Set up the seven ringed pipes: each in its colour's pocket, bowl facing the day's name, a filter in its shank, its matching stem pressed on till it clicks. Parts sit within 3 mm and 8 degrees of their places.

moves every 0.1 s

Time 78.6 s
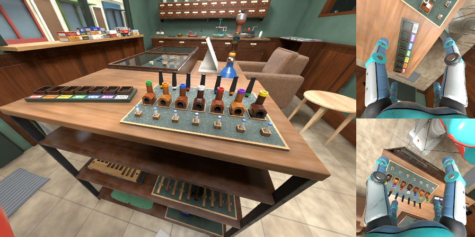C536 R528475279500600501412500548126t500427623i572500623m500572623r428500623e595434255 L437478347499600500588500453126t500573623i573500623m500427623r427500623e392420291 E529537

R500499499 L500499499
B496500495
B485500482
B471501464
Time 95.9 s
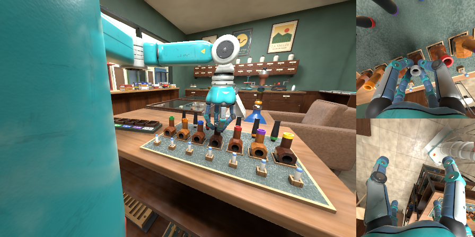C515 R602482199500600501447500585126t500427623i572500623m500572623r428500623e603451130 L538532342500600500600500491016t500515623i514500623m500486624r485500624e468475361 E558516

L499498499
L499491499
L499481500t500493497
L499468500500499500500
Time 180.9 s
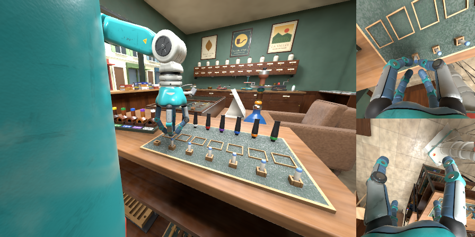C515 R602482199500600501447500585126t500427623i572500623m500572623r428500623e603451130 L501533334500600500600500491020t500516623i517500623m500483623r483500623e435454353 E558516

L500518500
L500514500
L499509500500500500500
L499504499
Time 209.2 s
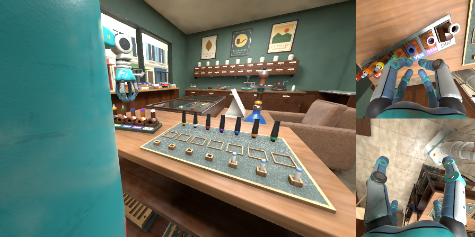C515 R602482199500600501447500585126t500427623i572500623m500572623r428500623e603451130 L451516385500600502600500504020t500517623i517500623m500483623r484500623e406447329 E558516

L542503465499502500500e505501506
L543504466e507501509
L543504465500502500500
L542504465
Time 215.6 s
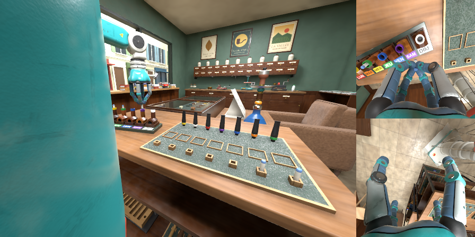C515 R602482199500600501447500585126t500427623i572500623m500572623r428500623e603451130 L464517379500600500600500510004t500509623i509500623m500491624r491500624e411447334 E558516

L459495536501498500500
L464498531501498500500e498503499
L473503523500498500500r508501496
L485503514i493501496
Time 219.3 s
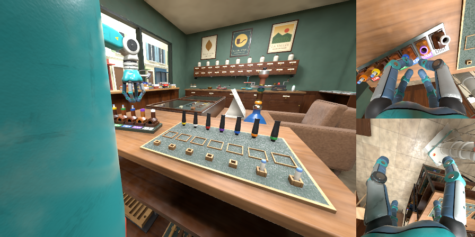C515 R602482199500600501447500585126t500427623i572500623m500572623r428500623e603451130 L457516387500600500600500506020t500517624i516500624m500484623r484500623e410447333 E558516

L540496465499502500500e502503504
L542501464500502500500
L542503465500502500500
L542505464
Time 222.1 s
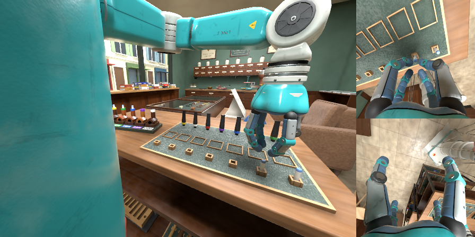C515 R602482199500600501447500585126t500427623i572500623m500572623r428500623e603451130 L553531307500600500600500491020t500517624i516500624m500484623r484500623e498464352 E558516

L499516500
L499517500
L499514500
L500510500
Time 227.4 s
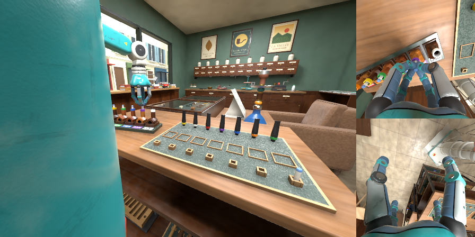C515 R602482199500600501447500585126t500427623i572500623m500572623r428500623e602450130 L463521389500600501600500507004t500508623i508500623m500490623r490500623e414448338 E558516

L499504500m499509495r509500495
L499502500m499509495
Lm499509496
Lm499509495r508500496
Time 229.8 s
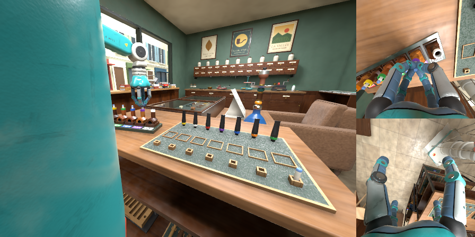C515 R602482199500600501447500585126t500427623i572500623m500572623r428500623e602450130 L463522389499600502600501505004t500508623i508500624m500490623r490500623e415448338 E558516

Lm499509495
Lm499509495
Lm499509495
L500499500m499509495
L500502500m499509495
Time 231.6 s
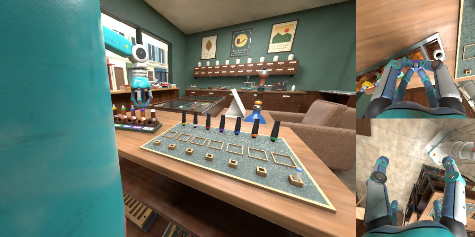C515 R602482199500600501447500585126t500427623i572500623m500572623r428500623e602450130 L463522389499600502600501505017t500515623i515500623m500485623r485500623e415448339 E558516

L510478490e496502498
L522480480500501500500t500501500
L532488472500502500500
L537496467
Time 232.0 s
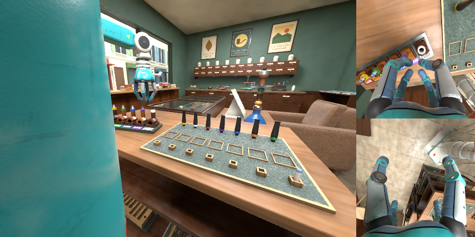C515 R602482199500600501447500585126t500427623i572500623m500572623r428500623e602450130 L472515382500600502600500504020t500517623i517500623m500483623r483500623e415449339 E558516

L539501465499502500500
L538503466499502500500
L538504465
L538504465500501500500
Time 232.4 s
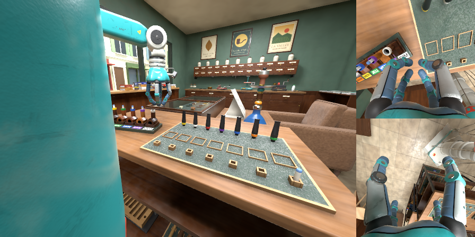C515 R602482199500600501447500585126t500427623i572500623m500572623r428500623e602450130 L489517367499600502600501502020t500517623i517500623m500483623r483500623e421450344 E558516

L539504465500502500500
L539504466499502500500
L538504465499502500500
L538503465
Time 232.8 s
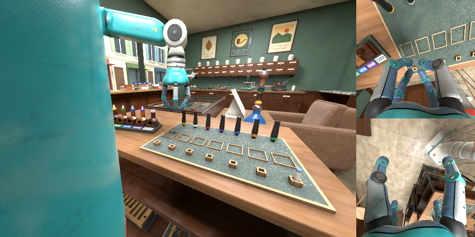C515 R602482199500600501447500585126t500427623i572500623m500572623r428500623e602450130 L506519352499600501600501499020t500517623i517500623m500483623r483500623e435452352 E558516

L538503466500502499500e543506515
L539504466e545506513
L539504465499502500500e550506510
L538504466
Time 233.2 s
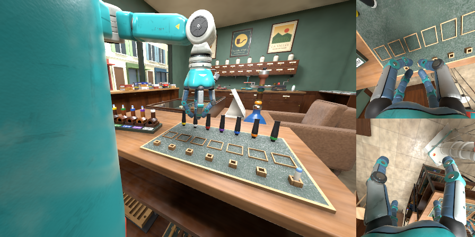C515 R602482199500600501447500585126t500427623i572500623m500572623r428500623e602450130 L523521338499600501600501497020t500517623i517500623m500483623r483500623e455455358 E558516

L538503466500501500500
L539503466500502499500
L538503465
L538504465500502500500
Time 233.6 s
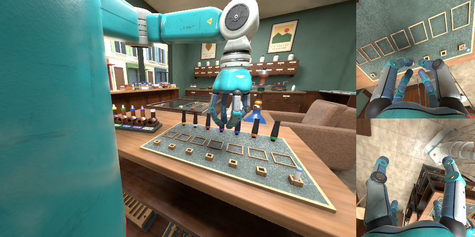C515 R602482199500600501447500585126t500427623i572500623m500572623r428500623e602450130 L540523323499600501600501494020t500517623i517500623m500483623r483500623e478458358 E558516

L539504466e551504487
L539504466500501499500
L538505466499502499500
L535507467
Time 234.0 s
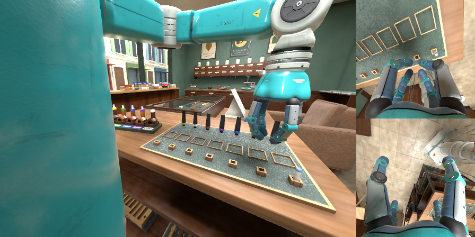C515 R602482199500600501447500585126t500427623i572500623m500572623r428500623e602450130 L557526308499600500600501492020t500517623i517500623m500483623r483500623e500461351 E558516

L527508475
L518509484500501499500
L508505492
hold
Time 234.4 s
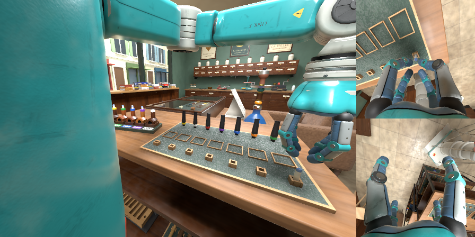C515 R602482199500600501447500585126t500427623i572500623m500572623r428500623e602450130 L566529300500600500600500490020t500517623i517500623m500483623r483500623e510464345 E558516

hold
hold
hold
hold
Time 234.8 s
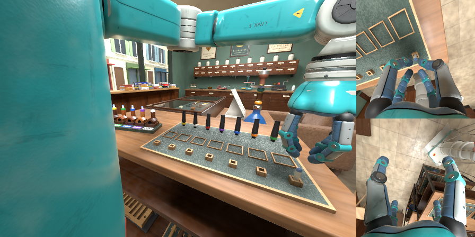C515 R602482199500600501447500585126t500427623i572500623m500572623r428500623e602450130 L566529300500600500600500491020t500517623i517500623m500483623r483500623e510464345 E558516

hold
hold
L499505500
L499512500
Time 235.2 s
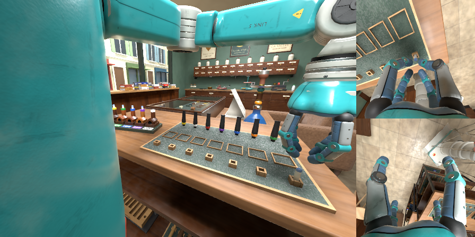C515 R602482199500600501447500585126t500427623i572500623m500572623r428500623e602450130 L566530301500600500600500491020t500517623i517500623m500483623r483500623e509465345 E558516

L499517499
L499518499
L499515499
L499510500
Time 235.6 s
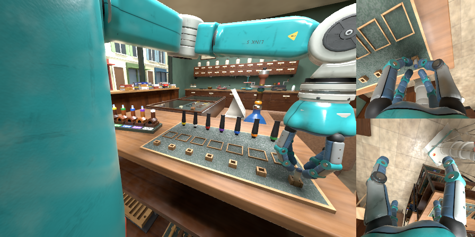C515 R602482199500600501447500585126t500427623i572500623m500572623r428500623e602450130 L565538300500600500600500490020t500517623i517500623m500483623r483500623e510469345 E558516

L500504500500499500500
hold
hold
Lt500495500i496500500m500505500r504500500
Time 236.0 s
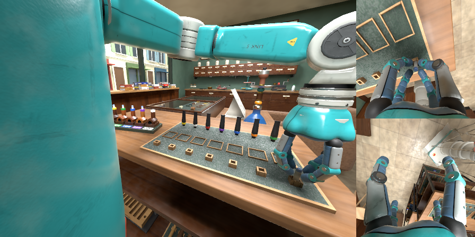C515 R602482199500600501447500585126t500427623i572500623m500572623r428500623e602450130 L565539300500600500600500491020t500516623i517500623m500483623r483500623e510470345 E558516

Lt500494500i495500500m500506500r505500500
Lt500494500r505500500
Lt500494500i495500500m500506500r505500500
Lt500494500i495500500m500506500r505500500
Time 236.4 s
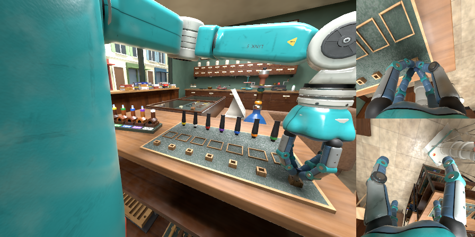C515 R602482199500600501447500585126t500427623i572500623m500572623r428500623e602450130 L565539300500600500600500491007t500509624i511500623m500489624r489500624e510470345 E558516

Lt500494500i495500500m500506500r506500500
Lt500500499i495500500m500501499r502500500
Lt500498499i497500500m500504498r503500499
Lt500493496i494500496m500510495r508500496
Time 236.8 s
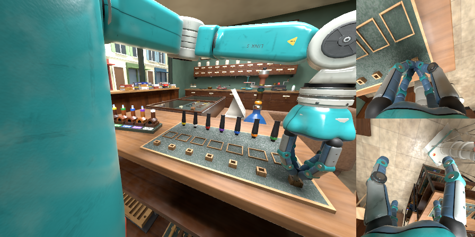C515 R602482199500600501447500585126t500427623i572500623m500572623r428500623e602450130 L565539300500600500600500491006t500509624i509500624m500490625r490500624e510470345 E558516

Lt500490495i491500494m500513493r511500493
L499498500m500513494r511500494
L499489499
L498478501t500492496m500512494
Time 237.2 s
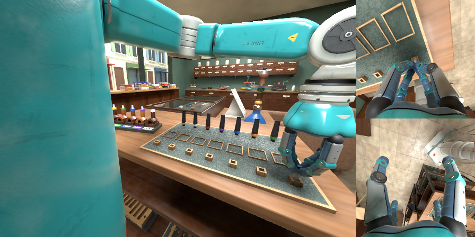C515 R602482199500600501447500585126t500427623i572500623m500572623r428500623e602450130 L565536300500600500600500491004t500508624i508500623m500490625r491500624e510469345 E558516

L490472509
L479473518500499500500
L470479527500497500500
L465485532500497500500e459486519
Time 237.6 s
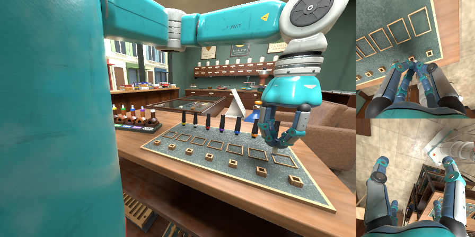C515 R602482199500600501447500585126t500427623i572500623m500572623r428500623e602450130 L556527310500600500600500494004t500508624i508500623m500490625r491500624e500463351 E558516

L462490534500498500500
L462492535500498500500
L462493536500497501500
L462493536500497501500
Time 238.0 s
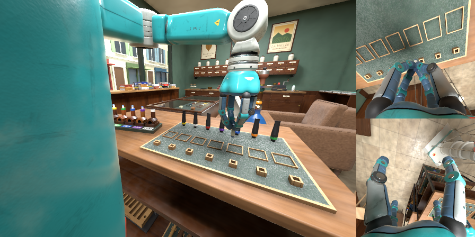C515 R602482199500600501447500585126t500427623i572500623m500572623r428500623e602450130 L540523325500600500600500498004t500508624i508500623m500490625r491500624e479459358 E558516

L462493535500497500500
L462493535
L462493535500498500500
L462493535500497501500
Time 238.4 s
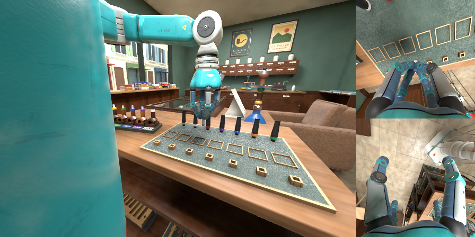C515 R602482199500600501447500585126t500427623i572500623m500572623r428500623e602450130 L523521340500600500600500501004t500508624i508500623m500490625r491500624e456456359 E558516

L463493535501497500500
L462493536501497500500
L462493535500497500500
L462493536
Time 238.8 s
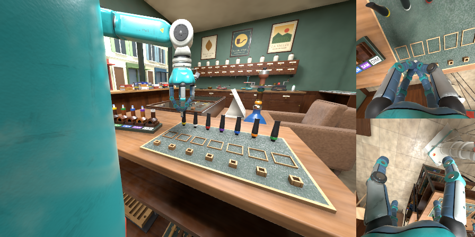C515 R602482199500600501447500585126t500427623i572500623m500572623r428500623e602450130 L507518356500600500600500506004t500508624i508500623m500490625r491500624e437453354 E558516

L463493536500498501500
L463493536500497501500
L462493535500497500500
L462494536501497500500
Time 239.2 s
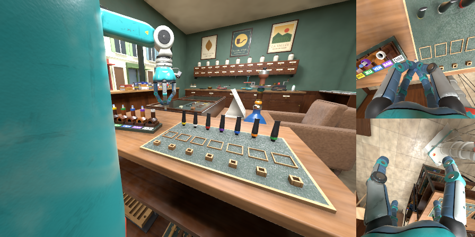C515 R602482199500600501447500585126t500427623i572500623m500572623r428500623e602450130 L491516371500600500600500509004t500508624i508500623m500490625r491500624e425450347 E558516

L463495535501497500500
L465497533
L472501527500498500500
L481504518
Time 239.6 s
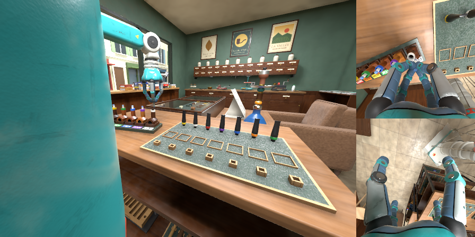C515 R602482199500600501447500585126t500427623i572500623m500572623r428500623e602450130 L477516384500600500599500513004t500508624i508500623m500490625r491500624e420449343 E558516

L490503509
hold
hold
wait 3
L501499499
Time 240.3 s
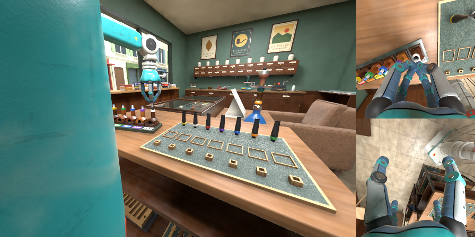C515 R602482199500600501447500585126t500427623i572500623m500572623r428500623e602450130 L476517386500600500599500513004t500508624i508500623m500490625r491500624e419449342 E558516

hold
hold
hold
L500501500500503501500
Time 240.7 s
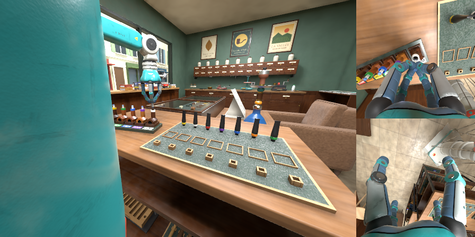C515 R602482199500600501447500585126t500427623i572500623m500572623r428500623e602450130 L476517385500600500599500512004t500508624i508500623m500490625r491500624e419449342 E558516

L501504501500507502500
L501506501
L500506500
L499506499
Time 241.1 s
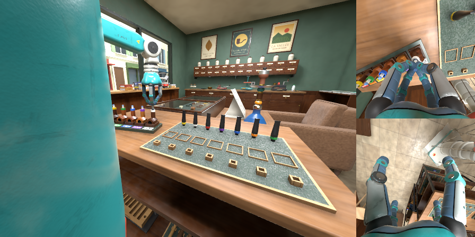C515 R602482199500600501447500585126t500427623i572500623m500572623r428500623e602450130 L476520386498600500600502507004t500508624i508500623m500490625r491500624e421449344 E558516

L500505499
L500505500
L500504500m499513493
L499502500
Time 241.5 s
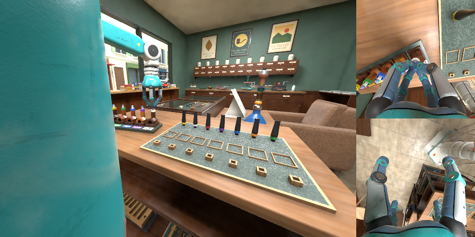C515 R602482199500600501447500585126t500427623i572500623m500572623r428500623e602450130 L477522386498600500600502507004t500508624i508500623m500490625r491500624e421449344 E558516

hold
hold
hold
L500502500
L500505500t500494497i494500497m499510495r507500496
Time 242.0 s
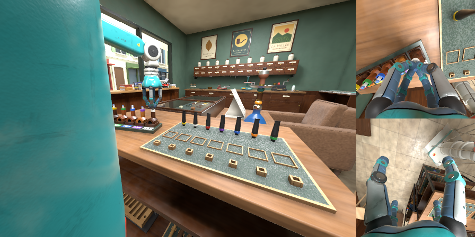C515 R602482199500600501447500585126t500427623i572500623m500572623r428500623e602450130 L477523386498600500600502507004t500508624i508500623m500491625r491500624e421450344 E558516

Lt500498499i498500499m500503499r503500499
Lt500501500i501500500m500499500r499500500
Lt500502500i502500500m500498500r498500500
Lt500503500i503500500m500497500r497500500
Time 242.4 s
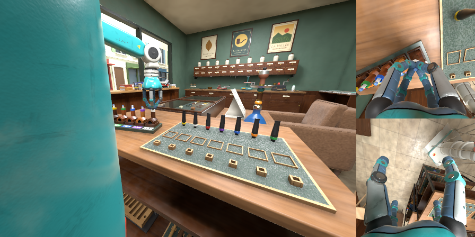C515 R602482199500600501447500585126t500427623i572500623m500572623r428500623e602450130 L477524386498600500600502507007t500509624i510500623m500489625r489500624e422450344 E558516

Lt500504500i504500500m500496500r496500500
Lt500506499i505500500m500495499r495500499
L499499499m500497499r497500499
Lm500498499
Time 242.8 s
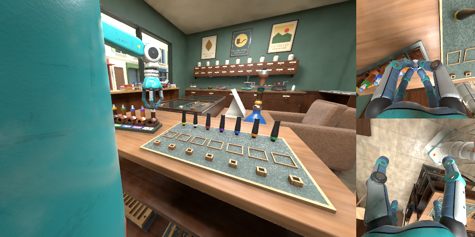C515 R602482199500600501447500585126t500427623i572500623m500572623r428500623e602450130 L477524386498600500600502507017t500515624i514500623m500485624r485500623e421450344 E558516

Lt500501500i501500500m500500499
L500497500
L500490500
L502482499t500504500i504500500m500496500r496500500
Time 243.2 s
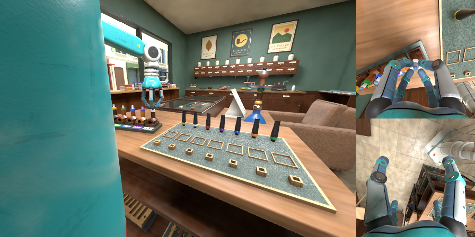C515 R602482199500600501447500585126t500427623i572500623m500572623r428500623e602450130 L477522386498600500600502507018t500516623i515500623m500485623r485500623e421450344 E558516

L512478496500501500500t500505500i506500500m500494500r494500500
L526479493500502500500
L540487490500503500500
L547495488500503500500
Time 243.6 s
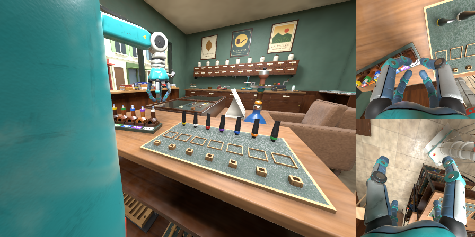C515 R602482199500600501447500585126t500427623i572500623m500572623r428500623e602450130 L487515383498600500600502504028t500521623i520500623m500480623r479500623e426451347 E558516

L549500487500503500500
L548502487500503499500
L549503487500503499500
L549503487500503499500
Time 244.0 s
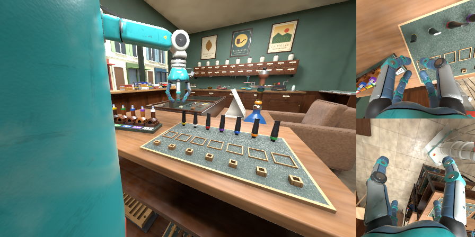C515 R602482199500600501447500585126t500427623i572500623m500572623r428500623e602450130 L508516378499600500600501500028t500521623i521500623m500479623r479500623e440456355 E558516

L549503487500503500500
L549503487500503500500e543508509
L548503487500502499500e544506506
L548503487500502499500
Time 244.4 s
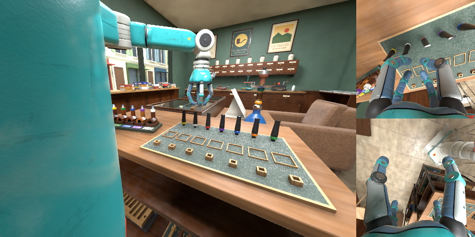C515 R602482199500600501447500585126t500427623i572500623m500572623r428500623e602450130 L530518372499600500600501496028t500521623i521500623m500479623r479500623e459460360 E558516

L547505488500503499500
L545507488500503499500
L535508490
L522509494501501500500
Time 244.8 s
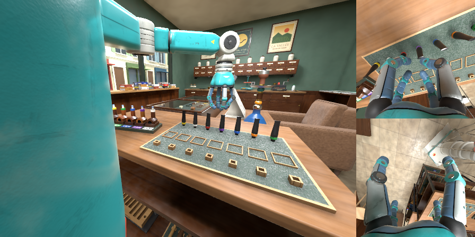C515 R602482199500600501447500585126t500427623i572500623m500572623r428500623e602450130 L549521368499600500600500492028t500521623i521500623m500479623r479500623e477464359 E558516

L510505497
L503501499500501499500
hold
hold
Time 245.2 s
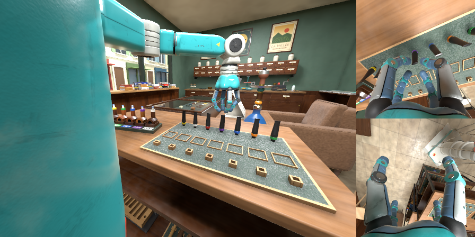C515 R602482199500600501447500585126t500427623i572500623m500572623r428500623e602450130 L552523367500600500600500491028t500521623i521500623m500479623r479500623e480465359 E558516

hold
hold
L498498499
hold
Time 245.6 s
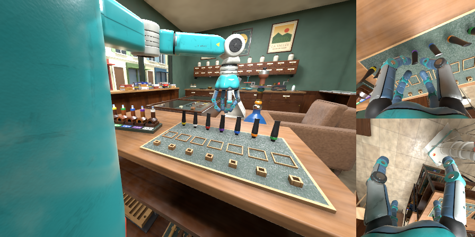C515 R602482199500600501447500585126t500427623i572500623m500572623r428500623e602450130 L551523367500600500600500491028t500521623i521500623m500479623r479500623e479465359 E558516

hold
L499499500
hold
hold
L499505500
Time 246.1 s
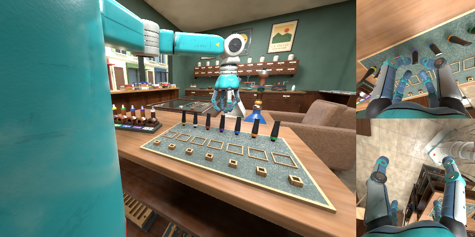C515 R602482199500600501447500585126t500427623i572500623m500572623r428500623e602450130 L551523367500600500600500491028t500521623i521500623m500479623r479500623e479465359 E558516

L498512500
L498519500
L499523500
L500524499
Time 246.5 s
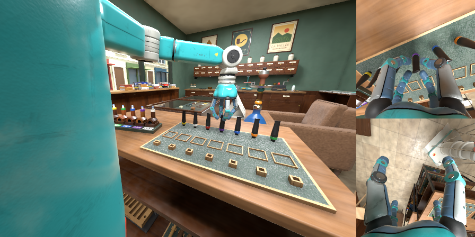C515 R602482199500600501447500585126t500427623i572500623m500572623r428500623e602450130 L551532367500600500600500491028t500521623i521500623m500479623r479500623e479468359 E558516

L500521499
L499515500
L499510500
hold
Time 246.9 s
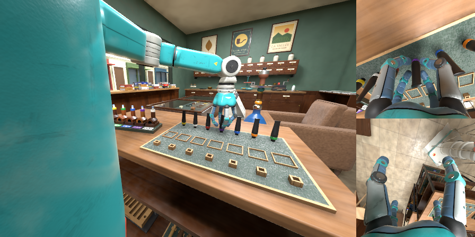C515 R602482199500600501447500585126t500427623i572500623m500572623r428500623e602450130 L551539367500600500600500491028t500521623i521500623m500479623r479500623e480472359 E558516

hold
hold
Lt500494500i495500500m500505500r505500500
hold
Lt500494500i495500500m500505500
